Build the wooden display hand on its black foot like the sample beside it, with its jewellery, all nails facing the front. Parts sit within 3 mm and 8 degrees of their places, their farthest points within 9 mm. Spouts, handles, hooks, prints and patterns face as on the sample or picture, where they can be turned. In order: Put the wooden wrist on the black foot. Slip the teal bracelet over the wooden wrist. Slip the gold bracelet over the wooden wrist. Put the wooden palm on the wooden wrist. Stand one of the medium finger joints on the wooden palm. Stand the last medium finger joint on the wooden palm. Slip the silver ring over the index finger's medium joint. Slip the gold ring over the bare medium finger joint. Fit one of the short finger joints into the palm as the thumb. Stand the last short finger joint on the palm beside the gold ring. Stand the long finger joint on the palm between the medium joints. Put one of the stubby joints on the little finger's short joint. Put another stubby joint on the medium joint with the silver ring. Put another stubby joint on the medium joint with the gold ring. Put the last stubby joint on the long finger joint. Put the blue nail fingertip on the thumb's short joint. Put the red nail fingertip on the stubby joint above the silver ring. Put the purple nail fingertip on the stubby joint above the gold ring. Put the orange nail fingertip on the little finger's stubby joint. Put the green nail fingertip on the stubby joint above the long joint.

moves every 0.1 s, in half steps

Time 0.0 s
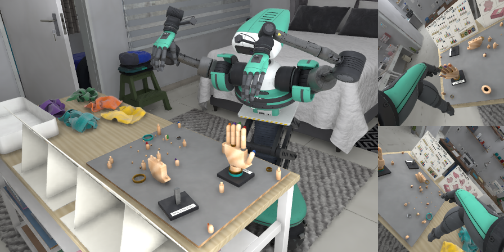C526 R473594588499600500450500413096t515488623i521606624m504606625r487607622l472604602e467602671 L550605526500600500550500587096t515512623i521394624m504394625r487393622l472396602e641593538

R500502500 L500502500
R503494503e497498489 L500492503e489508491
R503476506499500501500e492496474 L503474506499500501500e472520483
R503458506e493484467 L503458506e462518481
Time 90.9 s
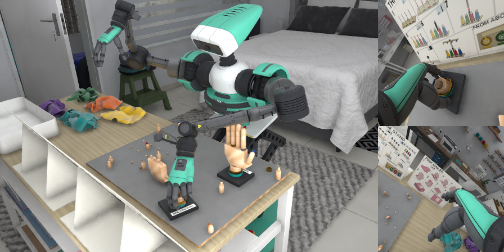C526 R417583575499600501429500430096t515488623i521606624m504606625r487607622l472604602e429600648 L482668458500600499526501596060t515491624i524416626m506416625r490459566l478461559e572600478

L493496501
L496498501
hold
hold
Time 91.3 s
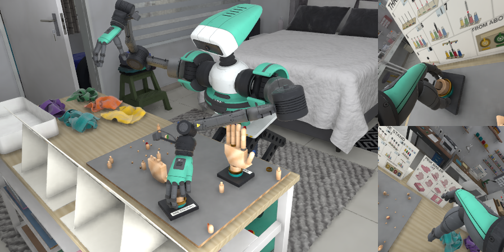C526 R417583575499600501429500430096t515488623i521606624m504606625r487607622l472604602e429600648 L481667458500600499526501596060t515491624i524416626m506416625r490459566l478461559e572600478

L500478500t500495500i500505500m500505500
L500456500t500494500i500502500m500502500r500500499
L500440500500502500500t500497500m500502500r500501500
L499438504499504499500t500498500i500501500m500501500e508472506
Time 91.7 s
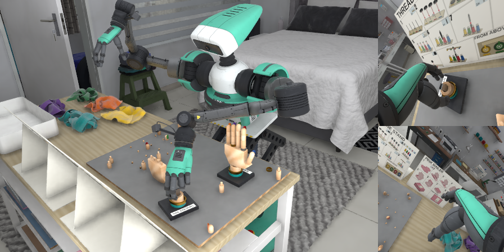C526 R417583575499600501429500430096t515488623i521606624m504606625r487607622l472604602e429600648 L481658458500600499527501596053t515487624i524418626m506419625r490460566l478461559e573598478

L491434520500512500500t500496500i499504500m500503500r500500498l501500499e508468509
L480434539500522500500t500499500i500501500m500501500r499500500l501500500e506468509
L470456566501530499500t500495500i500502500m500503500r500500499l500500499e490478507
L457476585500534500500t500501500i500499500m501500500r500500501l500500501e474480508
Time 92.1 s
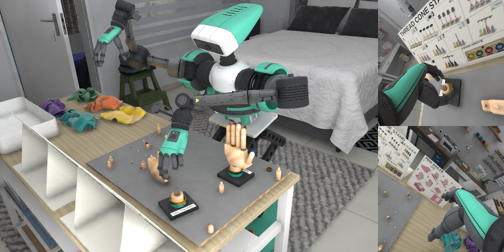C526 R417583575499600501429500430096t515488623i521606624m504606625r487607622l472604602e430599649 L476646468500600499543501590047t515483624i524421626m506421625r490460565l479461559e573592480

L453490594500534500500
L454494596500532500500m500499500
L454492596500532500500
L454498593500532500500e456484512
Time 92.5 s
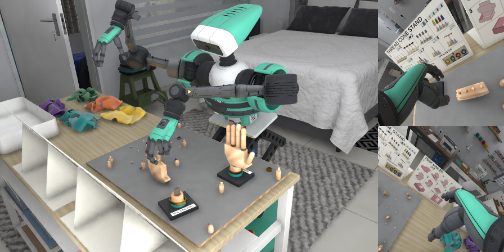C526 R417583575499600501429500430096t515488623i521606624m504606625r487607622l472604602e429600648 L467644488500600499563501578050t515485624i524420626m506421625r490460566l479461560e565590481

L458510583501530501500i500501500
L467522569501528501500
L481536541501520499500
L493536516500510500500
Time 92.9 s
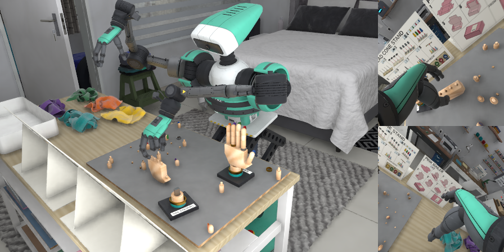C526 R417583576499600501429500430096t515488623i521606624m504606625r487607622l472604602e430599649 L461649500501600499575500566049t515485624i524421626m506421625r490460566l479461560e558590483

L499526501501504501500
L501514501
hold
hold
